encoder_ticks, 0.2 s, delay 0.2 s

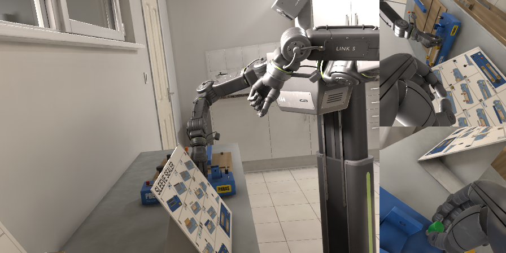R joints 65 62 -95 112 73 -32 -9, 439 -174 88, 0 1 -100, 51 86 1, 9, tips 13 28 104, 20 51 105, 5 48 105, -8 36 48, -18 35 44. L joints 124 76 -111 112 122 -64 -92, 471 269 367, 57 -2 -82, 34 92 21, 0, tips 15 -31 91, 16 -48 92, 6 -37 62, -8 -34 56, -18 -33 50. Torso joints 791. Base. Camera 1009 1031 535, -40 -90 -18, -90 42 -13
2785,2757,965,3326,2884,1678,1947,9,13,28,104,20,51,105,5,48,105,-8,36,48,-18,35,44,3455,2913,780,3328,3436,1317,998,0,15,-31,91,16,-48,92,6,-37,62,-8,-34,56,-18,-33,50,791,0,0,2048

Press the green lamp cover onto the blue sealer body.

2777,2753,963,3319,2876,1685,1949,0,12,34,103,19,47,104,5,45,103,-9,36,48,-18,35,45,3455,2913,779,3328,3436,1317,998,0,15,-31,91,16,-48,92,6,-37,63,-9,-34,56,-18,-33,50,791,0,0,2048
